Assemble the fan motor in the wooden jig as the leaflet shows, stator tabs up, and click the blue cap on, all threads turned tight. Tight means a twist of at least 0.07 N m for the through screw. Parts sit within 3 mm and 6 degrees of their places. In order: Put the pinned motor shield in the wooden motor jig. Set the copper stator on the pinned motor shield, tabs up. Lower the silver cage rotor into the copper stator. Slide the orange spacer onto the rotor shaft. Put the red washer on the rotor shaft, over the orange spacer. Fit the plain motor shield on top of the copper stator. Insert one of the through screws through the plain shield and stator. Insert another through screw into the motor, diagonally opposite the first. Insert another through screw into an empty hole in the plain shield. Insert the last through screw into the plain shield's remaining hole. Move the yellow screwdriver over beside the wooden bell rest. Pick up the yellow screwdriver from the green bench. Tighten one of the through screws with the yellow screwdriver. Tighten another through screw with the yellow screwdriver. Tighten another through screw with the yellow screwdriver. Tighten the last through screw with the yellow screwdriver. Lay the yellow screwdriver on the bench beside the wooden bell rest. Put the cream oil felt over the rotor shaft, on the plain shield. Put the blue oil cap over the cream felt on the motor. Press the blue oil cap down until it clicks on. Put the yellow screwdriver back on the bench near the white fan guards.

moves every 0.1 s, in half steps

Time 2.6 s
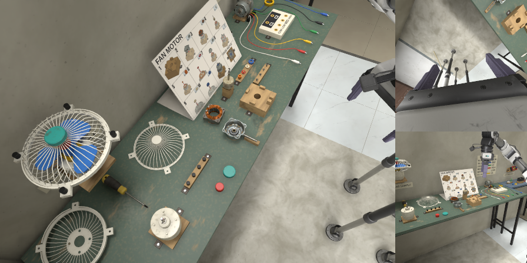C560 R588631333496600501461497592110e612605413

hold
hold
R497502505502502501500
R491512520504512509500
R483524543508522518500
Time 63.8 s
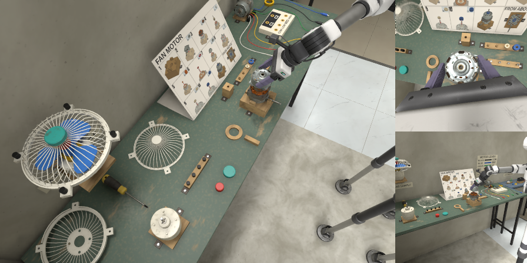C560 R543687416441580514522500597075e655638454

R500500500
R501496498
R500496500
hold
R501502503
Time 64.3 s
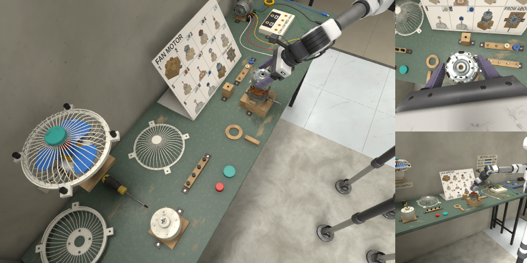C560 R543687416442580513522500597075e655637454

R499506502
R500506500
R500504500
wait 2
R501500498
R501496498
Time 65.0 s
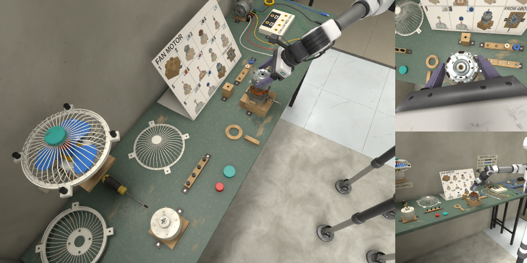C560 R543687416442580513523500597075e655638454

hold
R499496502
R499502502
R500506500
R500508500
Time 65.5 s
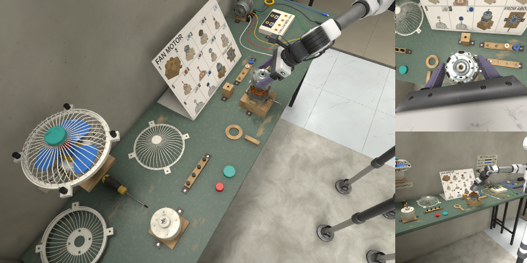C560 R543688416442580513523500597075e655638454

hold
hold
hold
R500512500
R501526498502500501500
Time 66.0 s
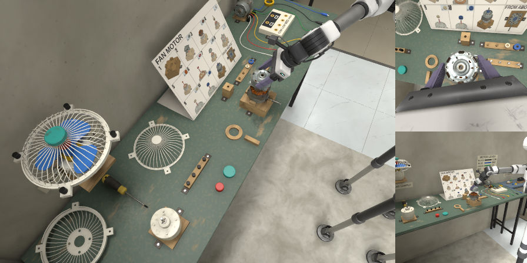C560 R543690416442580514523500597075e655638454

R501536498
R501536498e497514501
R500532500
R501526498
R501522498
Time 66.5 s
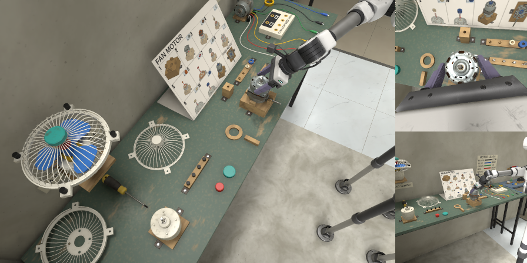C560 R543697416441580514523499597075e654642455

R501520498500500500500
R502512501
hold
hold
R500500500
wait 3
R500500500500500500513
hold
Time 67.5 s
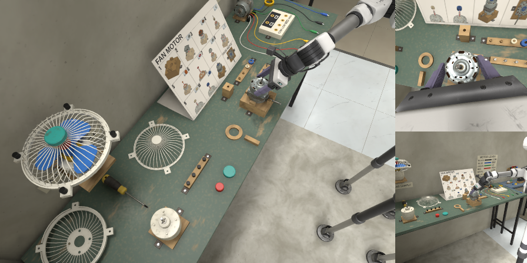C560 R543699416441580514523499597075e654644455

hold
hold
hold
hold
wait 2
R508476498
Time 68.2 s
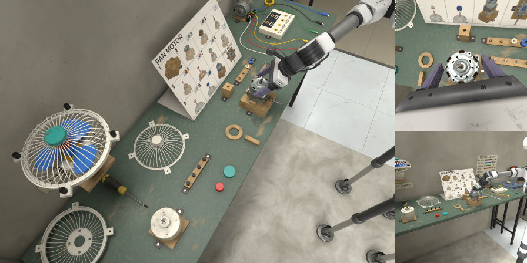C560 R543699416441580514523499597088e654644455

R517450498
R522420498500502500500
R517410503498508496460
R511432522488526489460
R505468540481544480460
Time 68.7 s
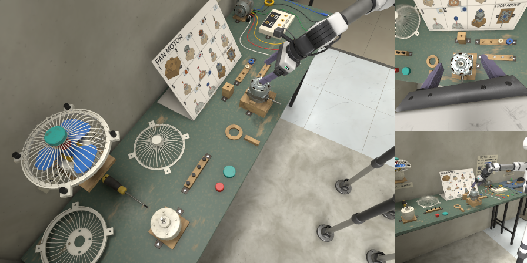C560 R547682418447583516534503594088e657634454

R505494549474556476500
R505502549475558475500
R505504549475558475460
R506504547475558475460
R505506544475558475471
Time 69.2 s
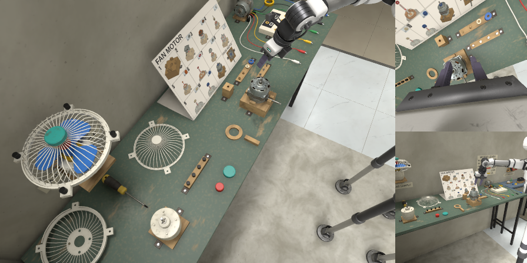C560 R548682430475596516576509564036e648630453

R505510544475558475500
R505524544475556475500
R506542542476554477500
R503572531480544482500
R502596522488528489500
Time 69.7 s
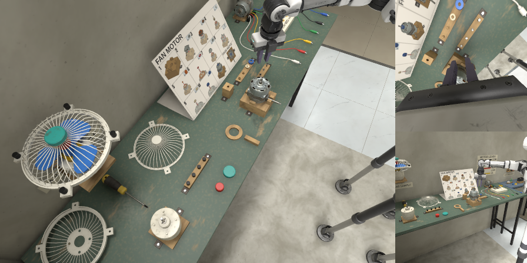C560 R549693439499600502597501525020e640634452

R501612510494514494500
R501610503
R498594499
R498570499
R500538500
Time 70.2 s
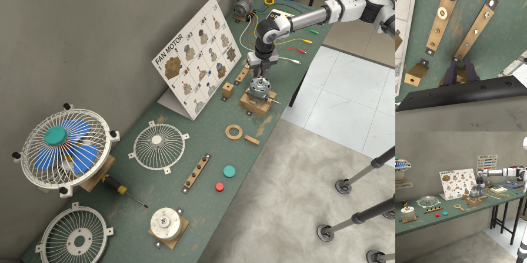C560 R549716440500600500598500521020e638646452

hold
hold
hold
hold
R500508500
R499518497
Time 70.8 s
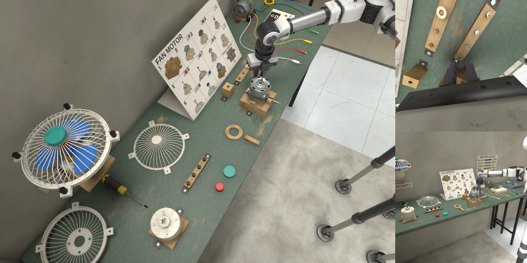C560 R550717440500600500598500521020e638647452

R499524497
R498522499
hold
R500504500
hold
R500500500498500499480
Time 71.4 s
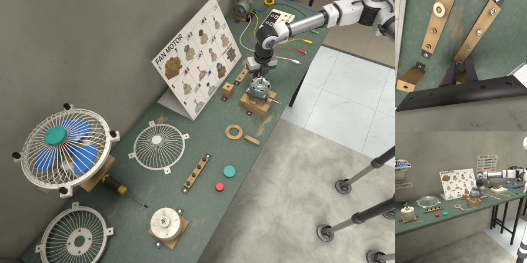C560 R549721440500600500598500521020e638649452

hold
hold
hold
hold
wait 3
R500490500
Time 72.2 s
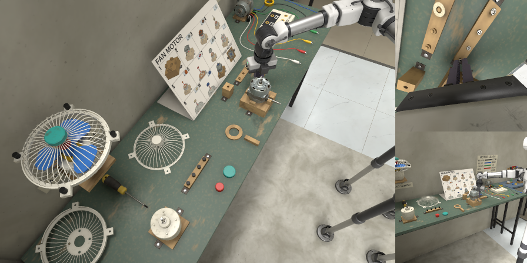C560 R549721440500600500598500521008e638649452

R500480500
R500474500
R500470500
R499452497
R500432491
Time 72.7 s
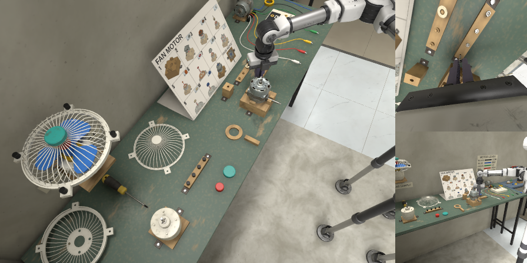C560 R549714440500600500598500521008e638645452

R500412484
R500402479
R499396477
R499396474
R499398469
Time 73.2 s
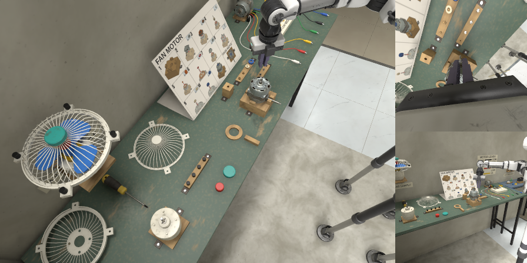C560 R549690435500600500598500521008e638632451

R498406462
R498428439e480466486
R497458416500500500500e476476486
R496496401e470492488
R497528404e465506489
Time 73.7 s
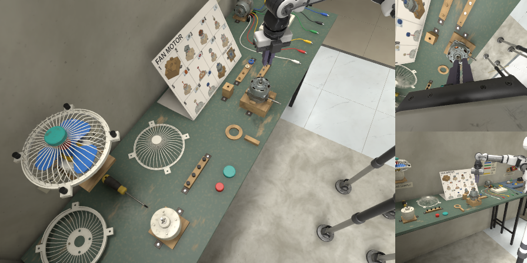C560 R549675418500600500598500521008e634624448

R496558417
R497574436
R499572458
R499558477
R501532489
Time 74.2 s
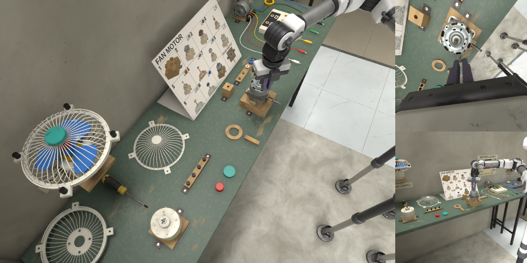C560 R548690403500600500598500521008e627630447

R501512498
R500500500
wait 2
R500502500
R500506500
R503512499502500501500
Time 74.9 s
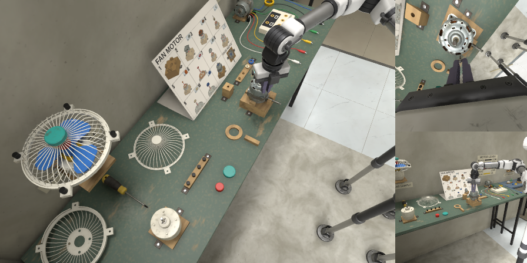C560 R548692403500600500598500521008e627631447

R503512499
R503512499
R501512498
R501514498
R500512500
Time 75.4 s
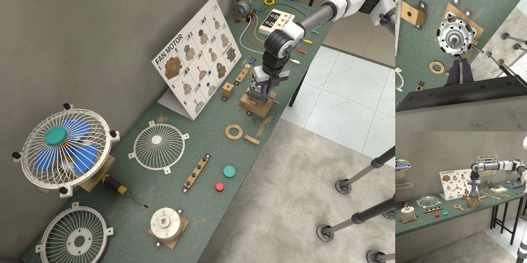C560 R549695403500600501598500521008e627632447

R500512500
R500512500
R500512500
R500512500
R500512500
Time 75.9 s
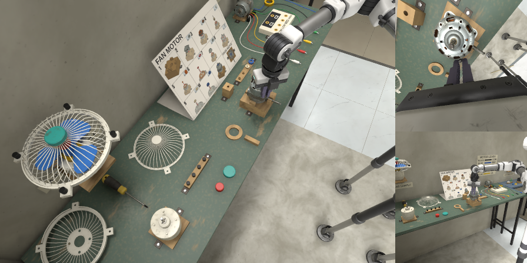C560 R549698403500600501598500521008e627634447

R500512500
R500512500
R500512500
R500512500
R500512500
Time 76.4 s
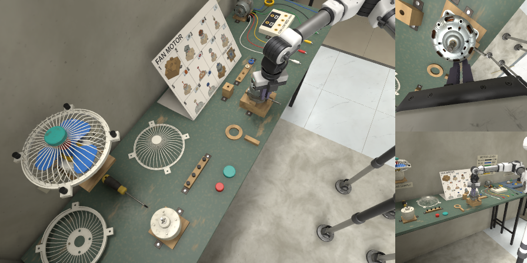C560 R549702403500600501598500521008e627635447

R500510500
hold
R500500500
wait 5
R498500499500500500510
R498500499500500500507
hold
hold
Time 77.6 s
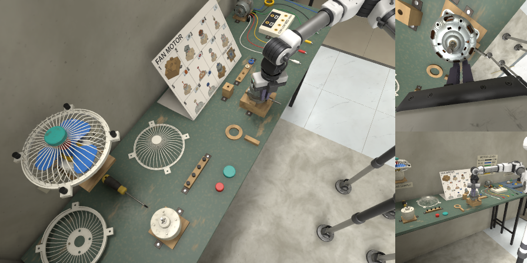C560 R549702403500600501598500521008e627635447

hold
hold
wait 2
R501478494
R504454489
R503422490
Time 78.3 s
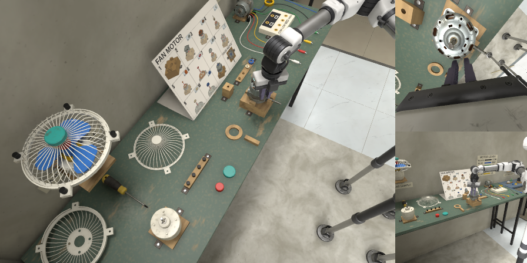C560 R549698402500600501598500521015e627633447

R502408504500502500505
R502414533
R505434565
R509464590
R508486603
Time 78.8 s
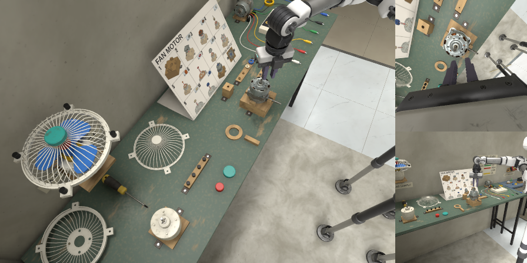C560 R550680412500600501598500520020e633625448

R508500608
R510502609
R510504609501498498500e530518512
R509512606
R507536593500500500500
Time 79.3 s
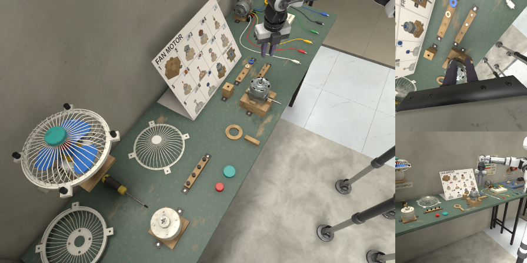C560 R552681439500600500598500521020e641629451

R507564577
R504588546500500500500
R502600522
R500606504
R500604500
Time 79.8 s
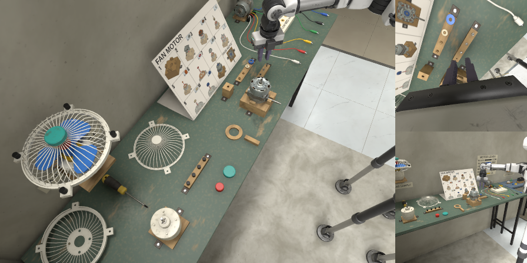C560 R553702450501600500598499521020e643640453

R500588500
R500564500
R500534500
hold
hold
